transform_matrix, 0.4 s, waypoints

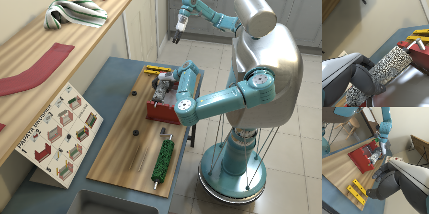R 425 -327 241, 30 -5 -95, 18 98 0, 35, tips 15 22 125, 21 72 125, 4 72 125. L 487 -25 120, 23 -3 -97, -96 17 -24, 49, tips 15 -14 124, 20 -78 125, 4 -79 125. Base. Camera 366 1063 1086, 8 -70 -71, -100 -10 -2
right matrix: -0.937 0.176 0.303 0.425 0.167 0.984 -0.054 -0.327 -0.308 0.000 -0.951 0.241; gripper: 0.035; thumb: 0.015 0.022 0.125; index: 0.021 0.072 0.125; middle: 0.004 0.072 0.125
left matrix: -0.170 -0.957 0.235 0.487 -0.985 0.169 -0.027 -0.025 -0.014 -0.236 -0.972 0.120; gripper: 0.049; thumb: 0.015 -0.014 0.124; index: 0.020 -0.078 0.125; middle: 0.004 -0.079 0.125
base: 0.000 0.000 0.000

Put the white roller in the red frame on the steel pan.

right matrix: -0.936 0.176 0.304 0.425 0.167 0.984 -0.054 -0.327 -0.308 0.000 -0.951 0.241; thumb: 0.016 0.022 0.125; index: 0.021 0.072 0.126
left matrix: -0.171 -0.957 0.235 0.487 -0.985 0.169 -0.028 -0.025 -0.013 -0.236 -0.972 0.117; gripper: 0.035; thumb: 0.015 -0.025 0.123; index: 0.021 -0.071 0.124; middle: 0.004 -0.075 0.124
